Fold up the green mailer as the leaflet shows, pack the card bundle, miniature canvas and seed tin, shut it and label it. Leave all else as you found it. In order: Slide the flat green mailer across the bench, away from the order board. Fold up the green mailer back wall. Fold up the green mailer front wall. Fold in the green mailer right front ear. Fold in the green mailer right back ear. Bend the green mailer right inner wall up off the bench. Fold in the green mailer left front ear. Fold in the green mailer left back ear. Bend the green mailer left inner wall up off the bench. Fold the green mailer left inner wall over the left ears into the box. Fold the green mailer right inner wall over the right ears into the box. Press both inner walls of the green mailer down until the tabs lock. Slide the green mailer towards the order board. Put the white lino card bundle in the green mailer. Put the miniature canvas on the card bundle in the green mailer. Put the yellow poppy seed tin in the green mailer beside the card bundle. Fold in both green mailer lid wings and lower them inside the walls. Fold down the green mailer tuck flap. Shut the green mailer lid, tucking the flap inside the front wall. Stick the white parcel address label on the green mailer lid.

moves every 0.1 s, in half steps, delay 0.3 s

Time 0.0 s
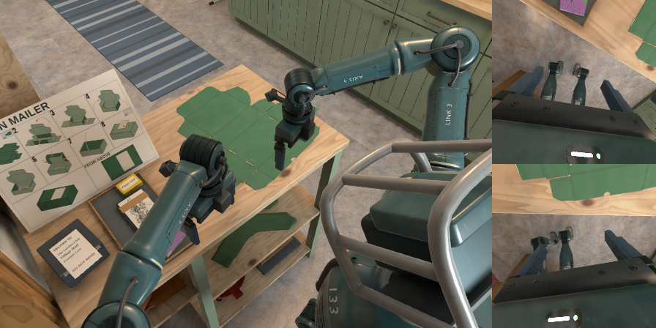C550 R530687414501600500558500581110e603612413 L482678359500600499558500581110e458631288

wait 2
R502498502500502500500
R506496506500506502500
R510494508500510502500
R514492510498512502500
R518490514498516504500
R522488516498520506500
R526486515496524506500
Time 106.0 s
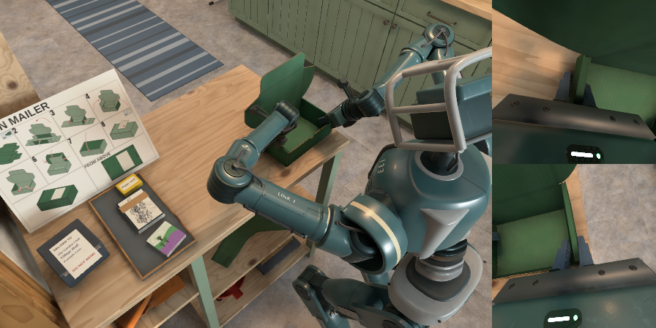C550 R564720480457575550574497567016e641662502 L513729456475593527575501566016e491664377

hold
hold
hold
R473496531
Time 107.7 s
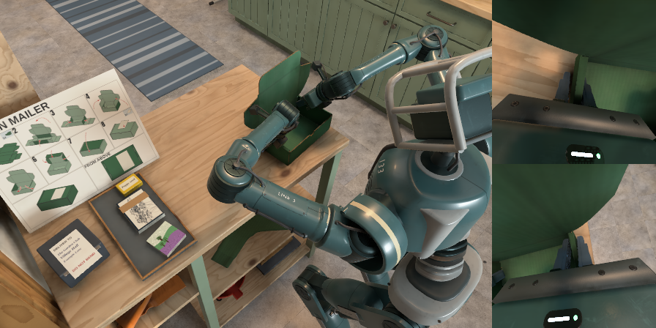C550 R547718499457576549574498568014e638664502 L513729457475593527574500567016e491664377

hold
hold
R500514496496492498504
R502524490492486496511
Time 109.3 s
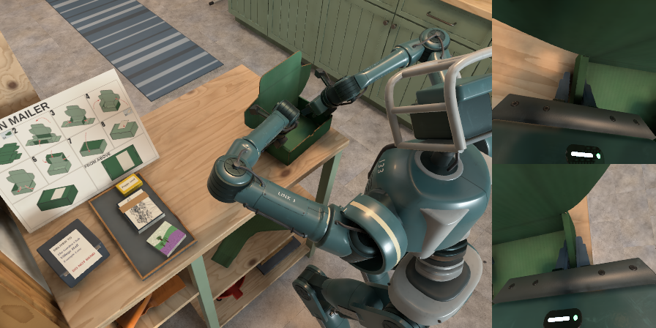C550 R551725495457580543569499572009e641667503 L513729457475593527574501567017e491664377

hold
R498498502
R500498504496496502510
R502498506500496502506
R502498508506496502510
R502502508510498500500
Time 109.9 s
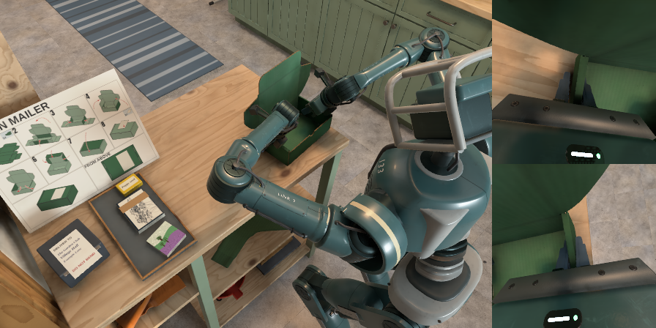C550 R551724495458580543570498572008e640666503 L513729457475593527575500567016e491664377

R502502510510498500500
R500502510506500500500
R500504510504500502500
R500506510
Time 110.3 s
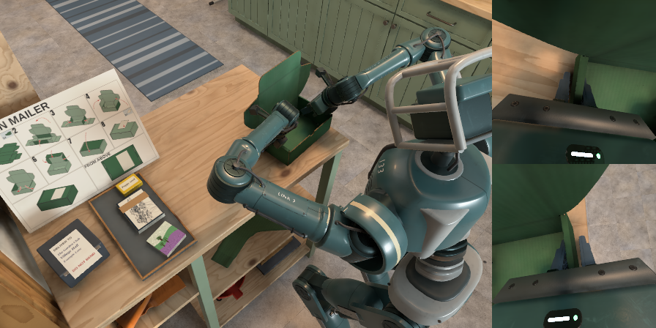C550 R552723496457577546569495573020e641666503 L513729457475593527575500567016e491664377

R500512510
R500518508
R500524508
R500530508
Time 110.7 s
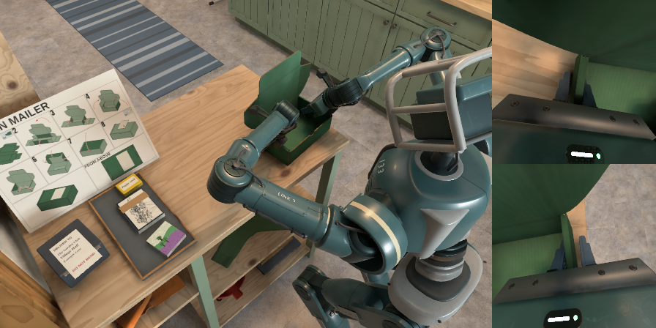C550 R552723496455575548568494573021e642667503 L513729457475593527574501567017e491664377

R500536508
R500538508
R500542508
hold
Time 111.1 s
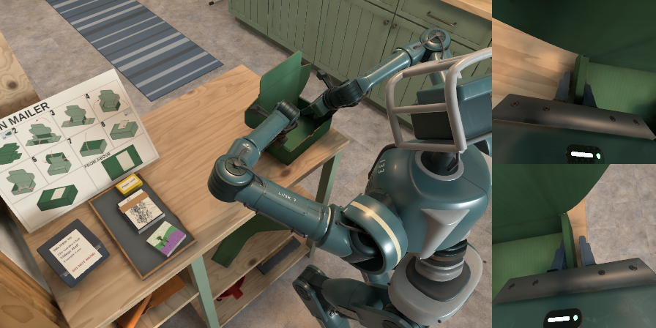C550 R552725496454575548568494574020e642668503 L513729457474593526574502567017e491664378

hold
R500538510
hold
hold
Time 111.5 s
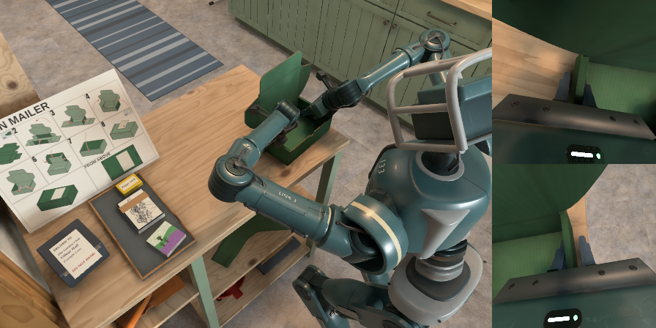C550 R552726496455576547568495574020e641668504 L513729457474593526574501567017e491664378

R498520510
R496504508506502502496
R496494504502502502500
R494486500498502502495
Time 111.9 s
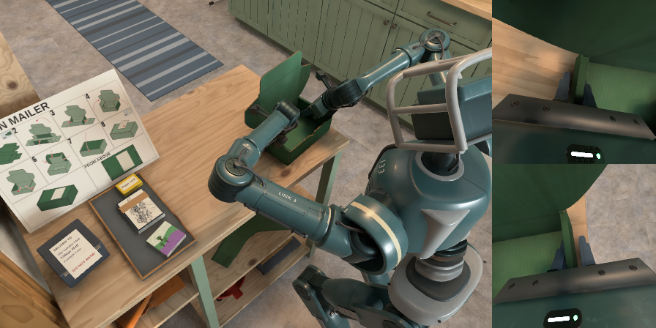C550 R552726496456577546568495574020e641668504 L513729457474593526574501567017e491664378

R496488500496502504500
R498494500498502504500
R500500502
hold
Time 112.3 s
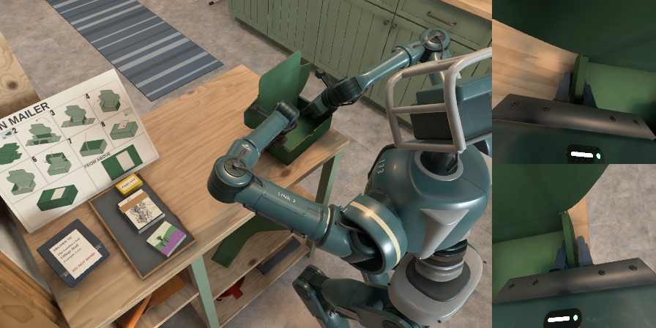C550 R551724495456578545568496573015e641667503 L513729457475593527574500567016e491664377

hold
R498510500498500498500 L498518498496492500500
R498518500496500498497 L498506498498486502497
R498522500496500496500 L500494498508488508500
R500520500496500496500 L502482498518496514493
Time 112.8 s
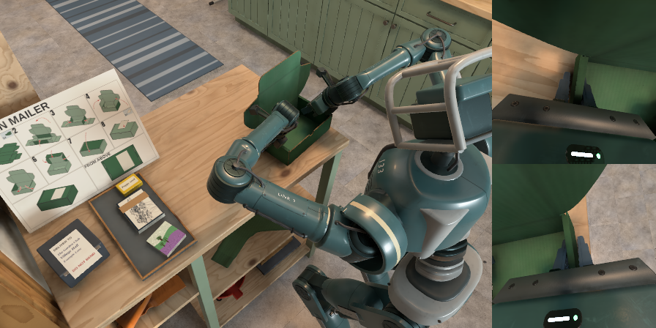C550 R551723495455577545568498573015e642667503 L513729457475593527575500567016e491664377

L504478500522500518500
L504478502522500520495
R502514504 L504484502520502518495
L504488502518504516495
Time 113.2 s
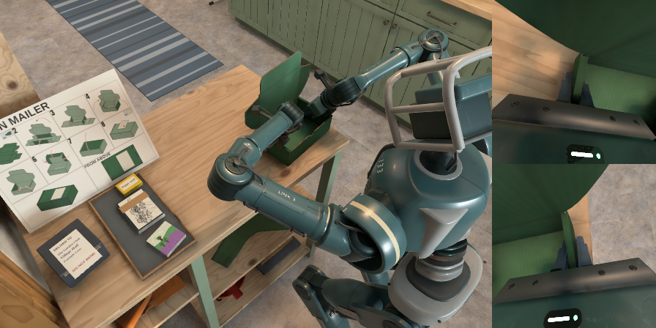C550 R551726495456579542568499573013e641668504 L513728456469590530569500572010e492662377

L504494502
L504496504510506508500
hold
hold
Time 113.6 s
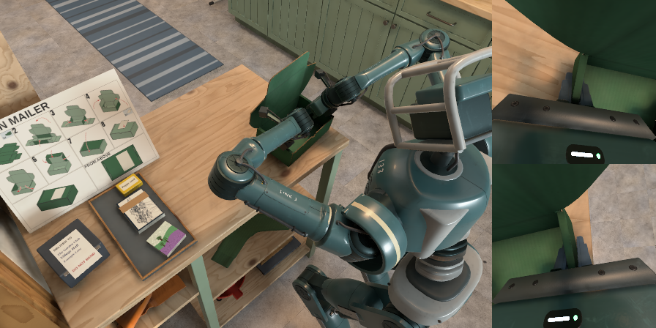C550 R551725494456580542568499573012e642668504 L513725456459583538568501573009e492660377

R494518506502500498500 L502506502500504498500
R490520504502498498500 L500514500494502490500
R490522504 L500518500490500486500
R496520502502498500500 L500516500492502488510
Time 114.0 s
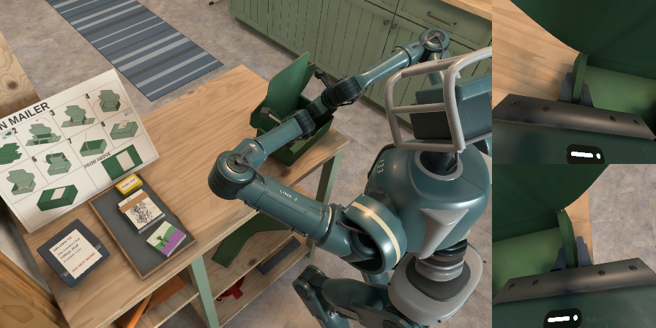C550 R551725494456580541568499573012e642668504 L513725456457582539568501573009e492660377

L500510502
R502514498502500502500 L500504502502502498500
hold
L500498500
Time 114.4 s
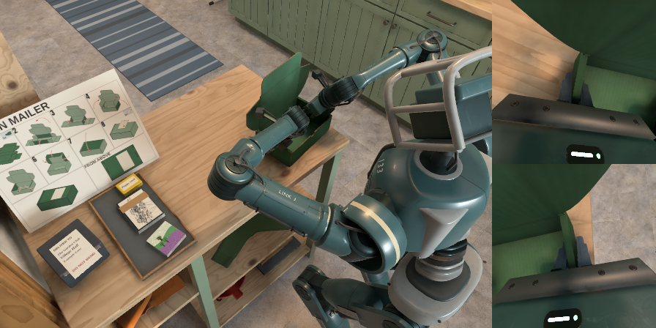C550 R550727495457580541567498574012e640668504 L513728456465588532567501574009e492662377

L502494500504500508500
L502488500510500516500e508482504
L502486498512500520500
L500486498512500516489
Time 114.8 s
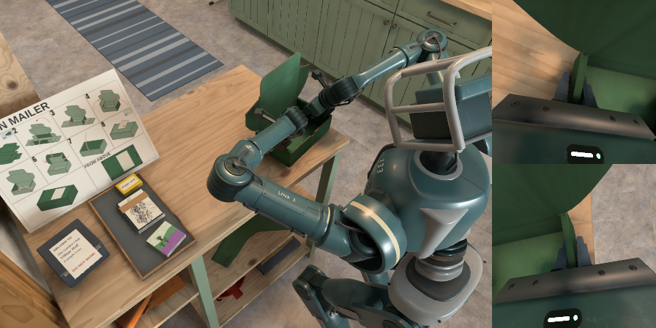C550 R549727495457581540567499575012e640669504 L513728456466588532568499573019e491662377

L500490500510500508500
L500494500506500500500
hold
hold
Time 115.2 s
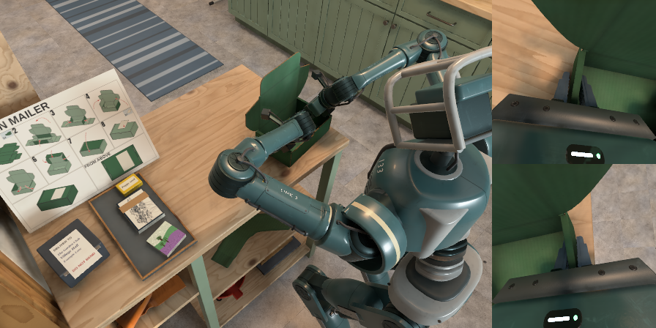C550 R549727495457581540567499575012e640668504 L514725455456581539568502573018e493659377

hold
L500500502500502498495
L500500502502502498495
L500498500502502498495
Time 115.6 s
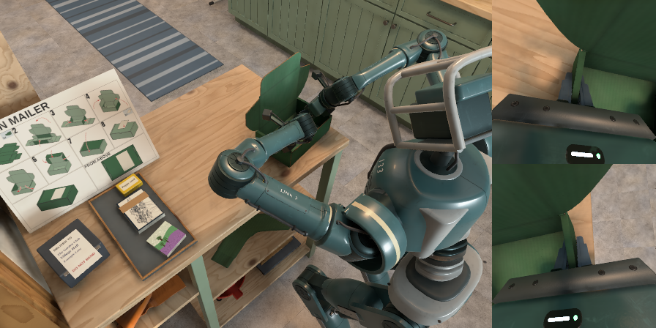C550 R550727495457581540567499575012e640668504 L514725455455580541567500574009e493659377

L502498500
hold
hold
hold
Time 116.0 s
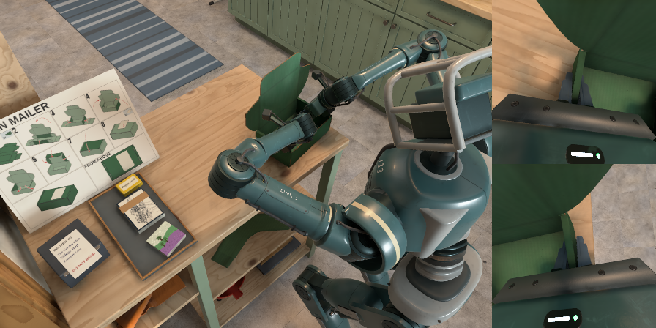C550 R550727495457581540567499574012e640668504 L514725455455580540567500574009e493659377

hold
hold
hold
L502496502
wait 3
L500498500
L498498498502502498510
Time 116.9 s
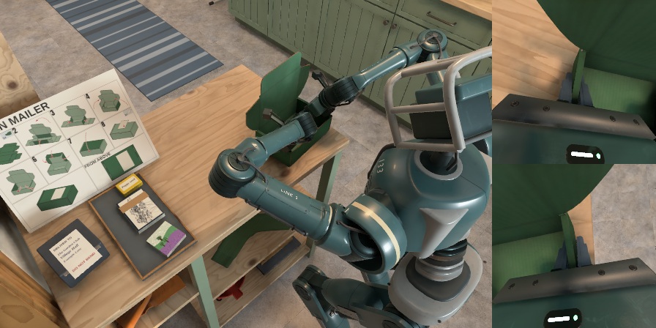C550 R550727495457581540567499574012e640668504 L514724455455580540567501574009e493659377

L496498496502502502505
L494498494500502506511
L494502496498502510500
L492502496498500512500
L492502498500500508500
L492504498502500504500
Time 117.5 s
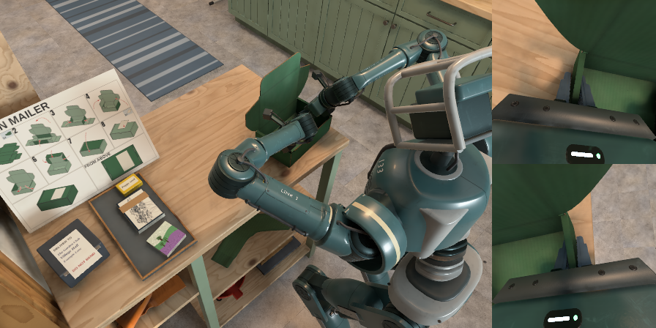C550 R550727495457581540567499575012e640668504 L513724455453578541568502574015e493659377

L494508498
L494514498
L494520498
L494524496
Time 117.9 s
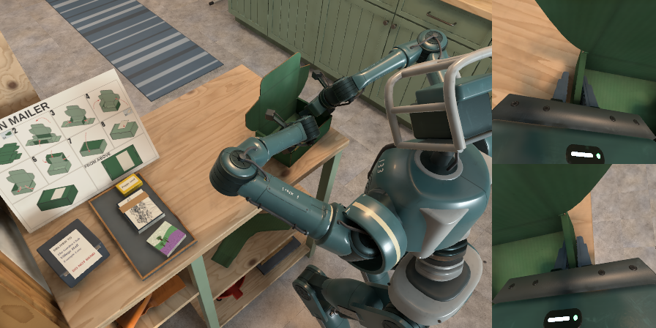C550 R550727495457581540567499574012e640668504 L512724454449576541568506573021e493658377

L494528496
L494534496
R500514500 L494536496
L494538496
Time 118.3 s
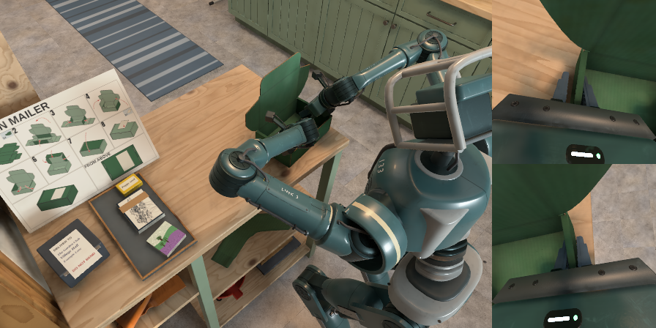C550 R550727495457580540567499574012e640668504 L512725454449575543568505573021e493659378

hold
hold
L492536498
hold
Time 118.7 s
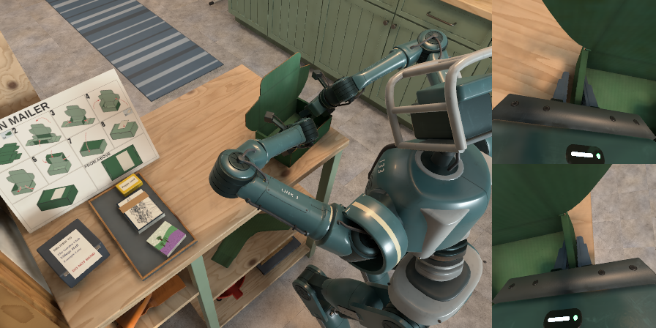C550 R550727495457580541567499574012e640668504 L512726454451576542568504573021e493660378

hold
L492518500
L494502500502500508495
L498492504502500504500
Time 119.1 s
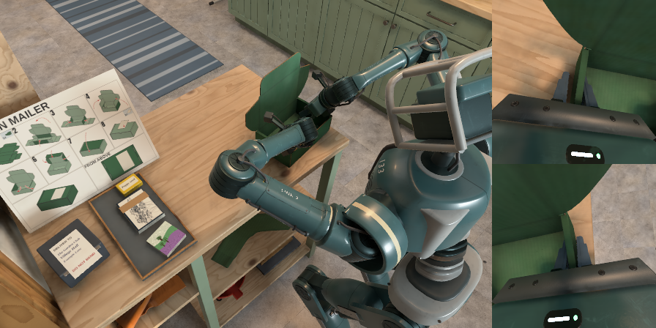C550 R550727495457580540567499574012e640669504 L513726454452577541568504573021e493660377

L500488504500498498500
L500490504502498494500
L502494504502498494500
hold
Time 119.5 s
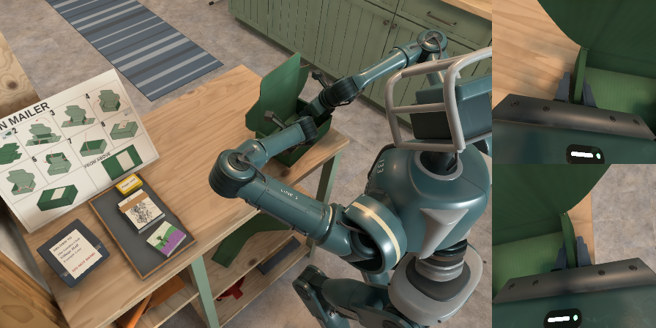C550 R550727495457581540567499575012e640669504 L513726454453578540569504573016e493660377

hold
hold
hold
hold
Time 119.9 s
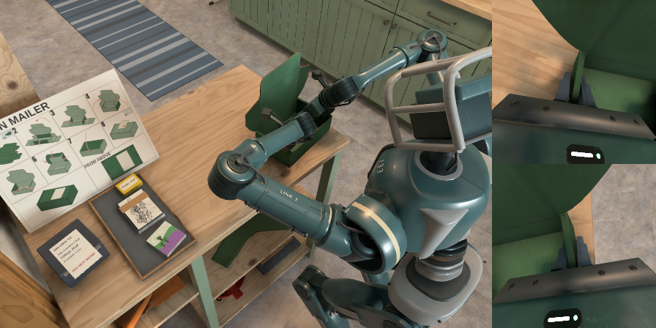C550 R550727495457581540567499575012e640668504 L513724455455580540568501574016e493659376

hold
L498504500
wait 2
L500502502
hold
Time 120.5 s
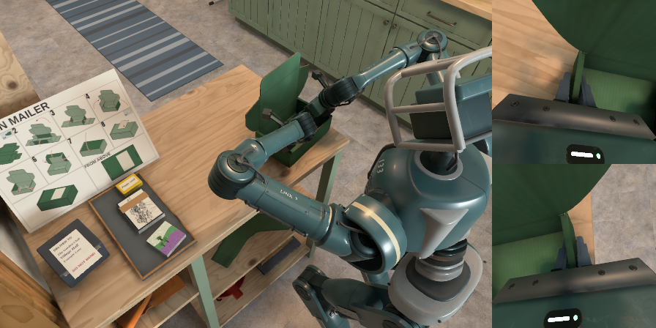C550 R550727495457580540567499575012e640668504 L513724455455580540568501574016e493659376

R500512500502500502506 L500502502500500500508
R500504500 L502500502502500498500
R498494502500500504500e504492498
R496488502 L502500502502500498500
R496484502 L502498500
R498490500
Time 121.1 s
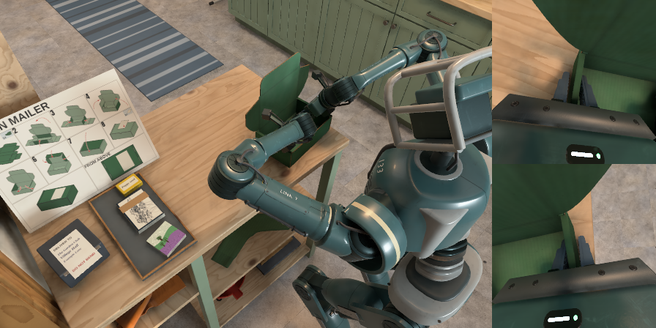C550 R550727494457581540567499575018e640668504 L513724455455580541568501574024e492660376

hold
hold
R500500500500500500489
hold
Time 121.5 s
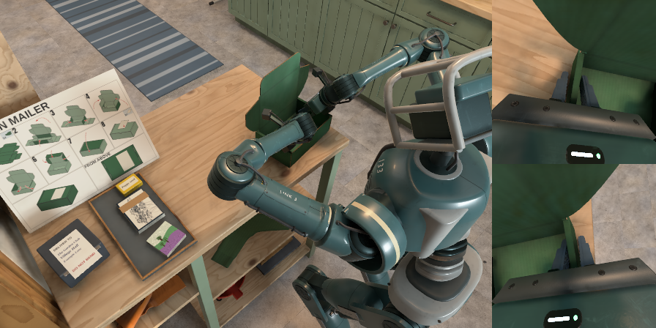C550 R549724495455580540567500575018e641667503 L514724455456580541568499574024e492660376

hold
hold
R500500500500500500495
R500500500500500500495
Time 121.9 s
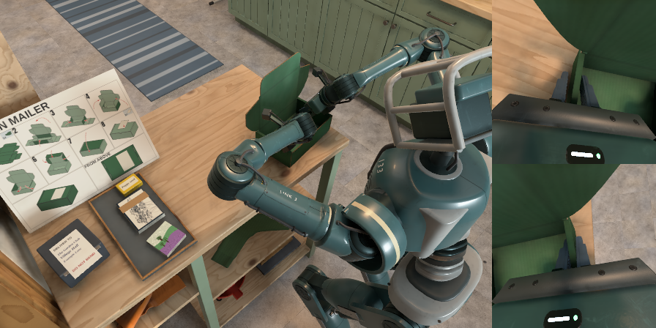C550 R549724495455580540567500575009e641667503 L514724455456580541568499574024e492660376

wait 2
R500500500504500500510
R502500502510500500511
R506502504516500498500
R508506504520500498500
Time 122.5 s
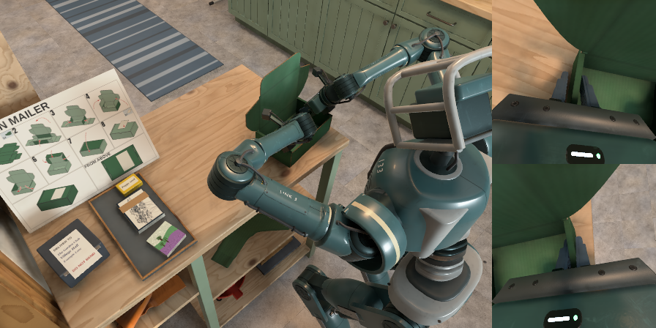C550 R549724495455580540567500575009e641667503 L514724455456580541568499574024e492660376

R506514504514500498500
R504520504508500496500
R504526504
R504534504
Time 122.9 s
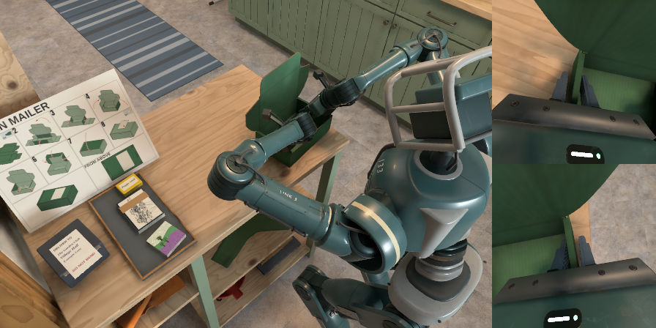C550 R550724496456576548567491574020e639666503 L514724455456580541568499574024e492660376

R504540506
R504542506
R502542506
R502538506
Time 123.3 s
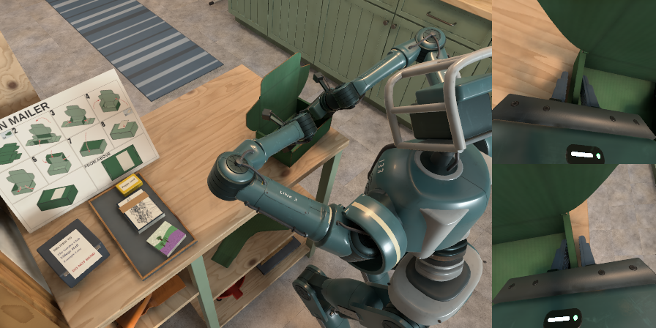C550 R550726496457575550566488574020e638666503 L514724455456580541568499574024e492660376

R500520506504500504500
R498504504502500506500
R494494502492500508500
R490488500484500510500
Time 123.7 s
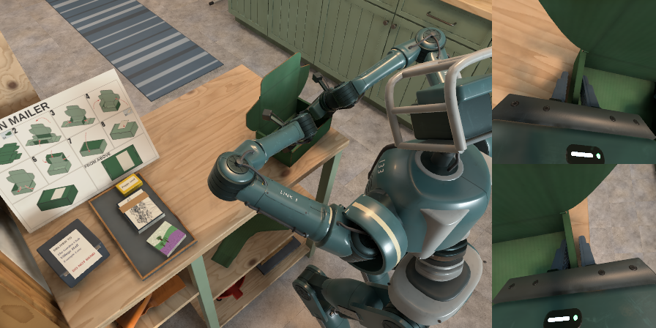C550 R551726495459577549566489574020e638666503 L514724455456580541568499574024e492660376

R490488498486500508500
R494492498492500504500
hold
hold
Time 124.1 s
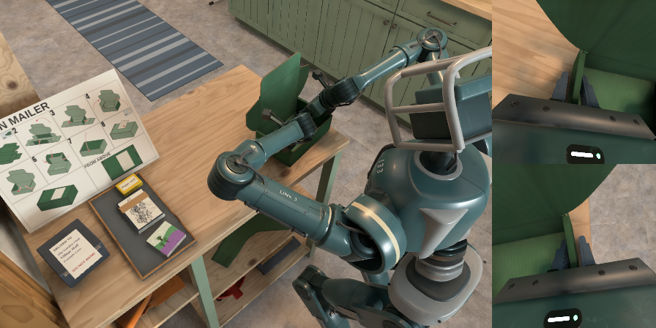C550 R550725495457579543566496575020e640667503 L514724455456580541568499574024e492660376

R500500500500500502500
hold
R500502500500500500493 L500502500
R504502498 L502504498
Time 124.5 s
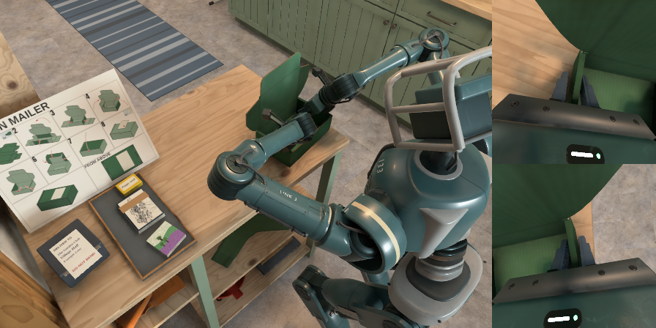C550 R549724495455580540567499575020e641667503 L514724455456580541568499574024e492660376

R508502496500500500489 L506500496498500498500
R508500496 L508470490492500492500
R500500500500502500500 L510436484484500482513
R478500516500506500500 L507418472477500476500
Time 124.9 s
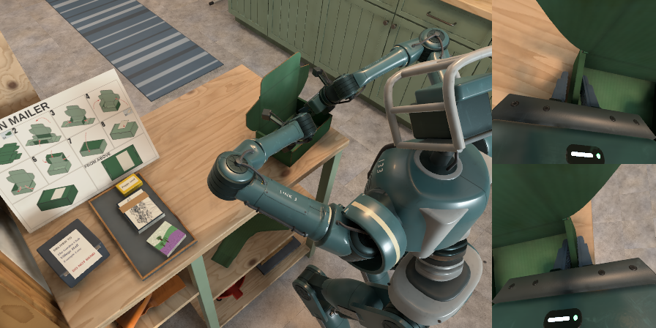C550 R549724495455580540567500575013e641667503 L514724455456580541568499574024e492660376

R457500531500512500500 L505418462475500475523e505468462
R447500539500516500500 L503422454475500473500e503474462
R451500537500514500500 L501430454475500475500e501482468
R471500525500508500500 L501456470484502482500
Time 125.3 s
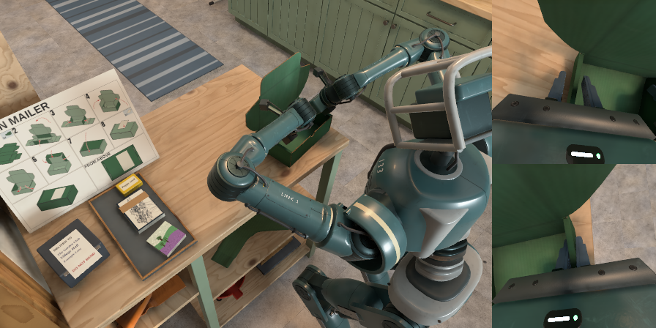C550 R549724496456580541568500573009e640667503 L516714451465588533568500574036e493655372

R488500510 L502484488
hold
hold
hold
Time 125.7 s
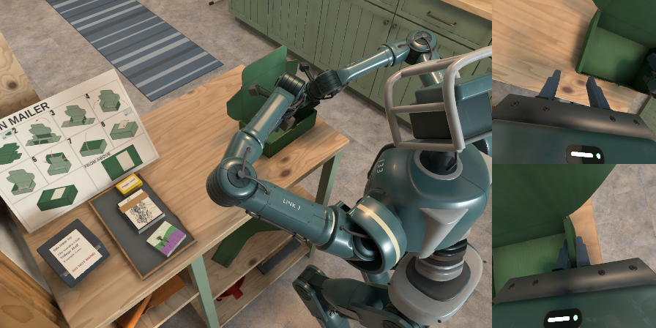C550 R539724503460580545574500567009e631667502 L516700443481596519568499573050e493651365

hold
B500502500
B501507499
B501514499
B502522498
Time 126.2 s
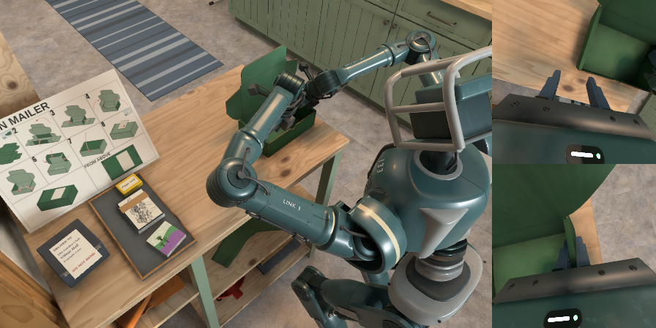C550 R539724503460580545574500567009e631668502 L516700443481597518568499573050e493652365

B502528498
B503532497
B503534497
B503534497
